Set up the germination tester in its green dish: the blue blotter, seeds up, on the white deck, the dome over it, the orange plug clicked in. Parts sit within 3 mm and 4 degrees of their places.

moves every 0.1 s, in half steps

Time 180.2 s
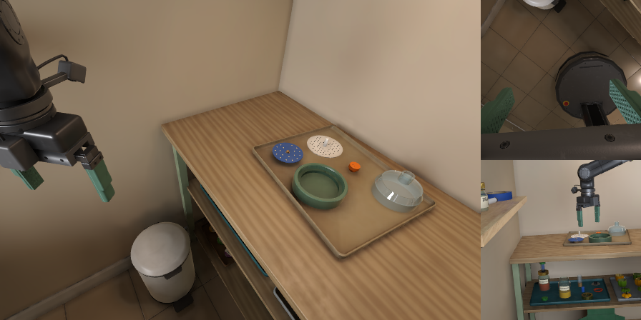C543 R437576310500600500599500483110e454473231

R502498499
B503501500
B512503500
R500500500 B524507500
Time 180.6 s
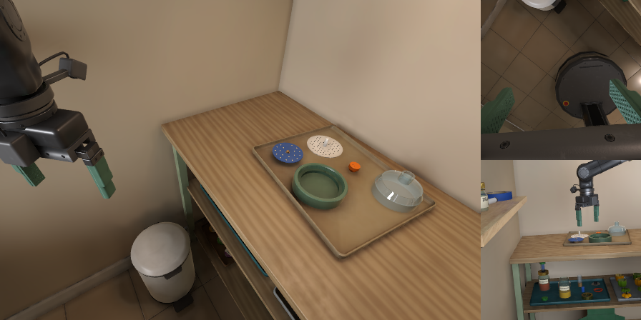C543 R437576313500600500599500483110e454473233

B536511500
B546514500
B554515500
B559516500
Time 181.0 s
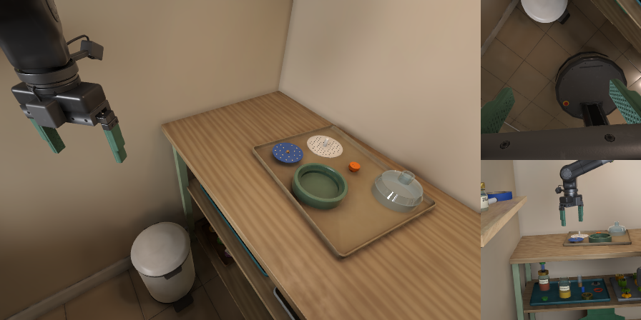C543 R434576335500600500599500483110e452473252

B561517499
B561518499
B558517500
B554516500
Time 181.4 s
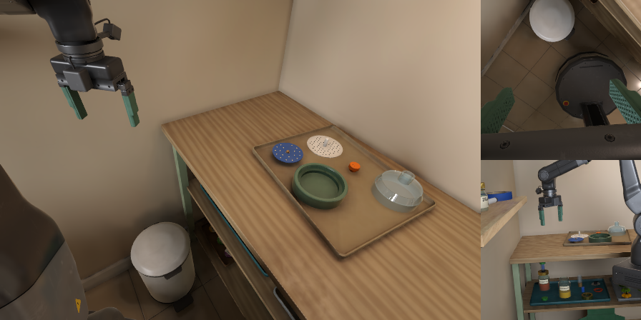C543 R431577362500600500598500483110e449473280

B547514500
B537511500
B526507500
B515504500
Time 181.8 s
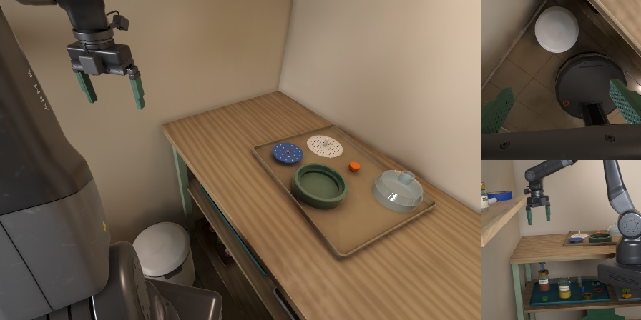C543 R430576377500600500598500483110e447473297

hold
hold
hold
hold
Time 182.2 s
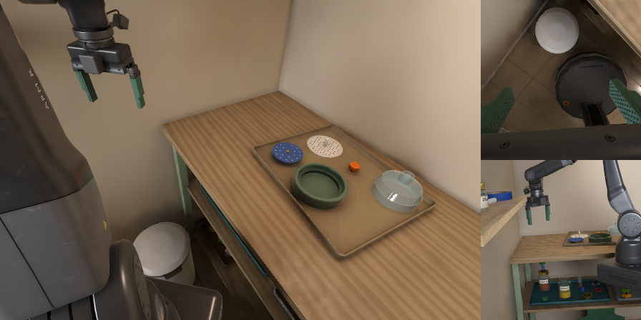C543 R430576377500600500598500483110e447473298

hold
hold
hold
R514502500
R531508504
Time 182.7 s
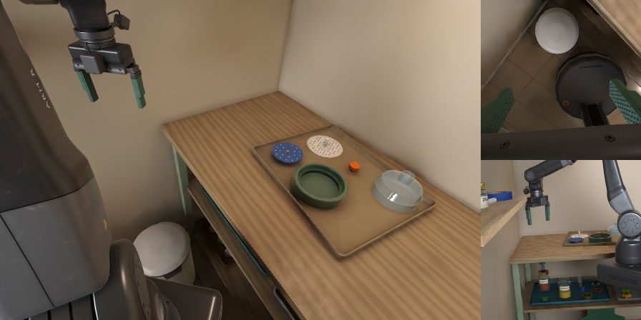C543 R431577378500600500598500483110e447473299

R558518508
R580526513
R596530517
R602532518
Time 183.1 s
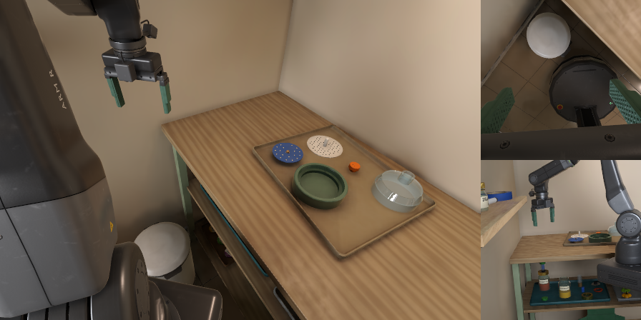C543 R446582381500600500598500483110e451474303

R602532518
R601534517
R602534518
R602534518
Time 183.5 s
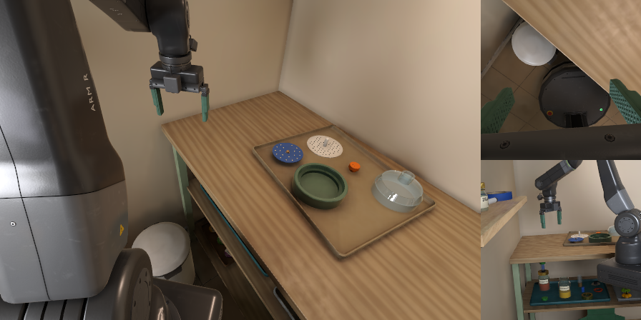C543 R468590385499600499598500483110e457477311

R602534518
R601534517
R601534517
R601536517
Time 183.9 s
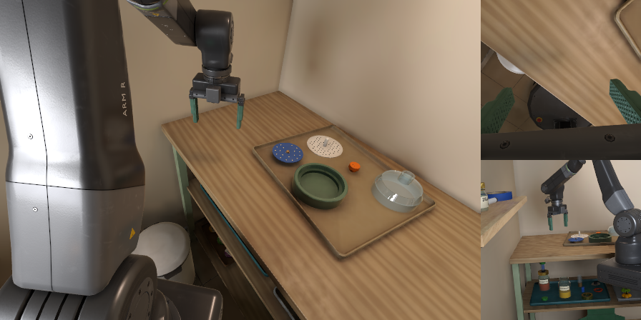C543 R490597390499600499598500483110e466482321

R599536518
R599536518
R598538516
R598538516
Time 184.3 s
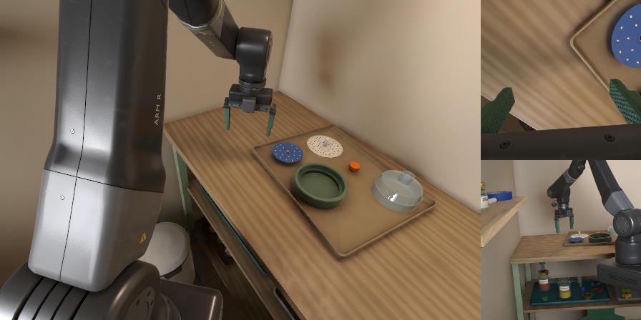C543 R512606394499600500598500483110e477489331

R598540516
R596542517
R586542516
R575540514
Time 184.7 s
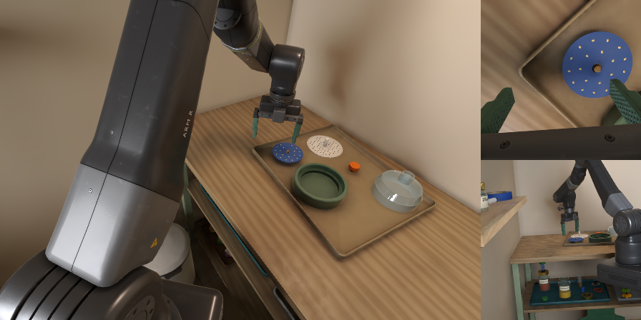C543 R533615398499600499598501483110e490499339

R556536510
R537528505
R518518503502502499500
R507510500
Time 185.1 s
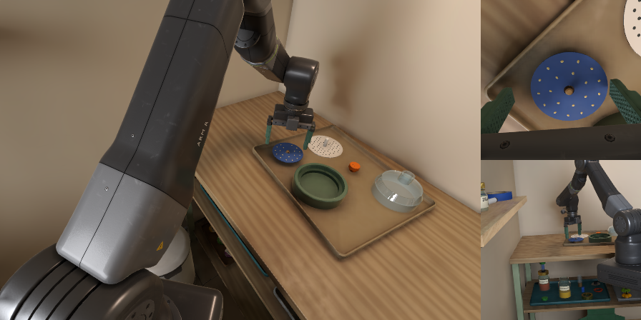C543 R542622400500600500598500482110e496506343

hold
hold
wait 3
R496496498
R495496496
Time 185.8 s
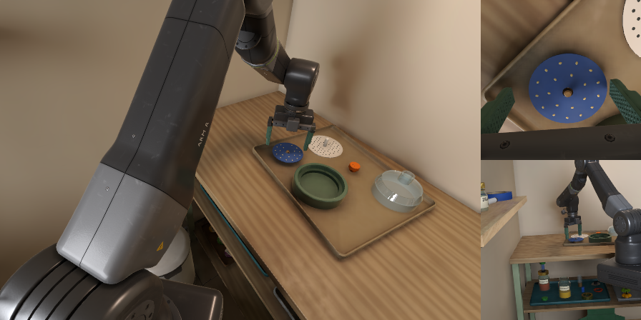C543 R542622400500600500598500482110e496506343

hold
hold
hold
R504504491
R508510483
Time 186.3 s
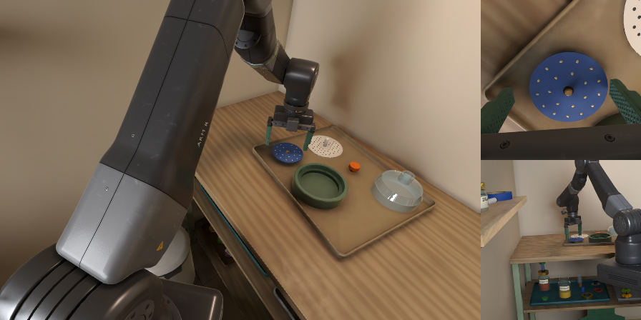C543 R542622399500600500598500482110e496506343

R509516485
R505520490
R501516494
R499508498
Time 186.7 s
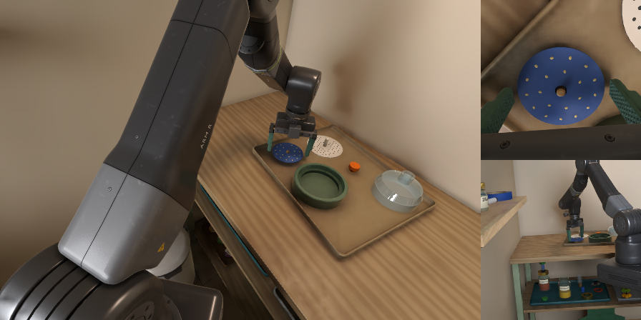C543 R544626397500600500598500482110e498507343

R499502498
hold
R499500498500498500497
hold
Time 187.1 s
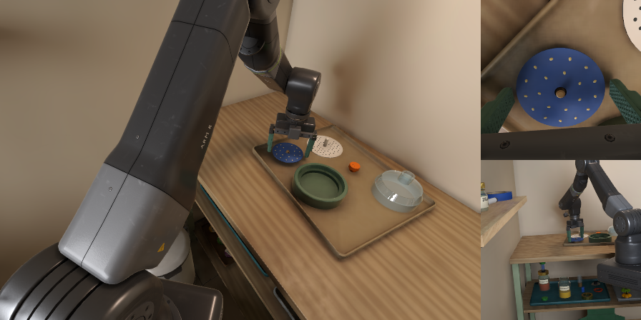C543 R544627397500600500598500482110e498508344

R497498499
hold
R499498498500500500497
R499498498
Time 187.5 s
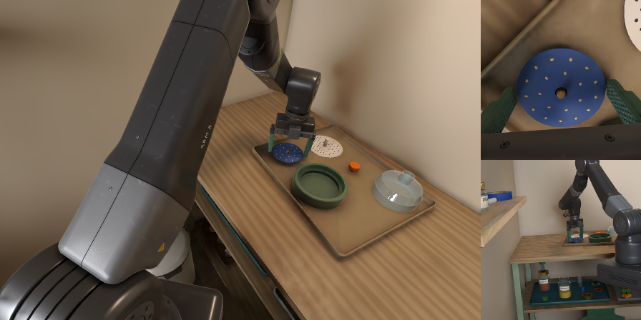C543 R544627397500600500598500483104e498508344

R499498498500500500497
hold
R499498498502500499497
hold
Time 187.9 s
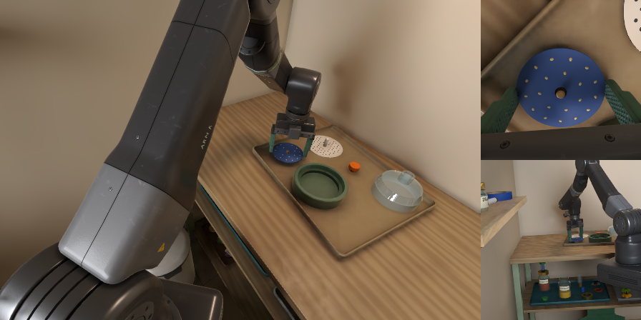C543 R544627397500600500598500483098e498508344

R499498498500500500497
hold
hold
R496498498500500500496
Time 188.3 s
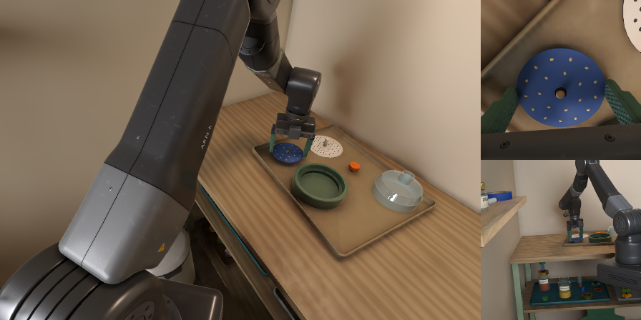C543 R544627397500600500598500483098e498508344

R496498498500500500509
hold
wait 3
R499488498
R502474499
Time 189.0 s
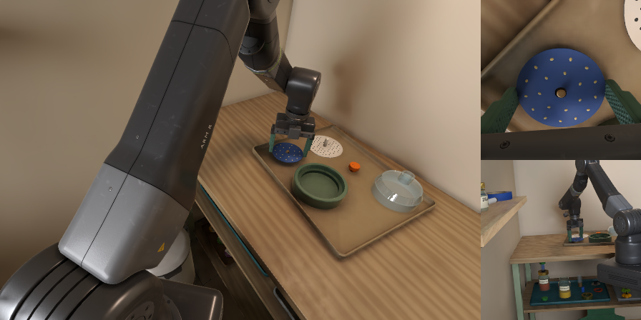C543 R544626397499600500598501483098e498507343

R512458504
R525448510
R554450522
R580460532
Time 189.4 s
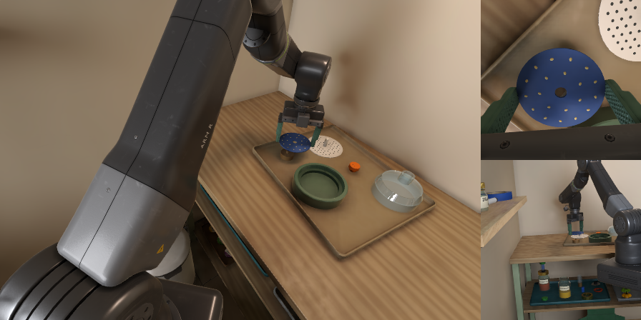C543 R550616400500600500599500483098e500506341

R593476538
R596488539
R589502536501502497500
R577512532
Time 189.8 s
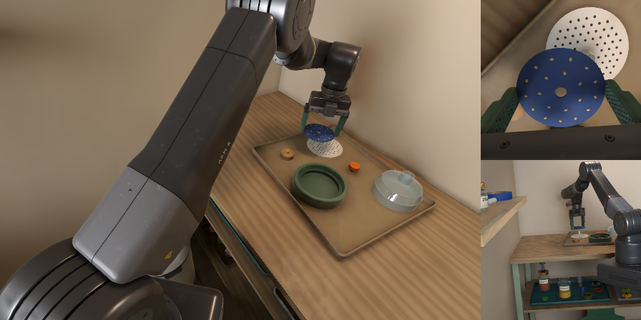C543 R571614408499600500598500482098e511520347

R554520522
R535522514
R515518505
R503510501
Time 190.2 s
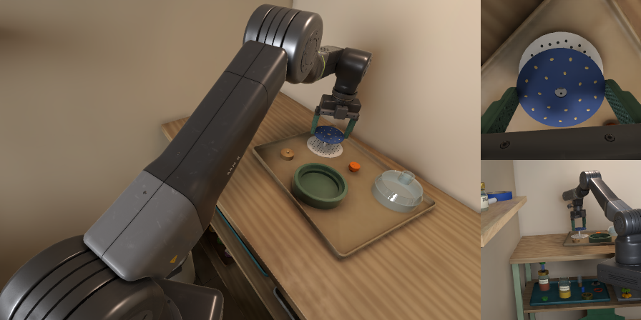C543 R580619412500600500598500482098e516531350

hold
hold
R499498498
hold
R497500499
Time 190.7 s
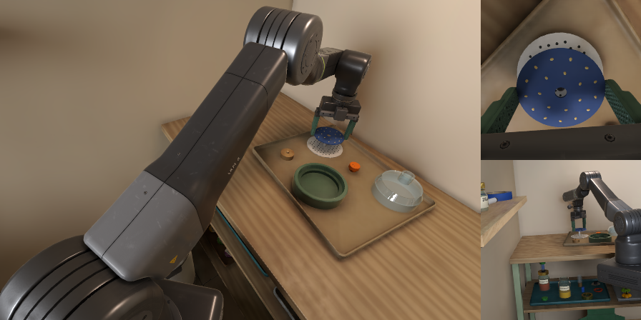C543 R580619412500600500598500482098e517532350

R496506498
R496514498
R498518497
R498522497
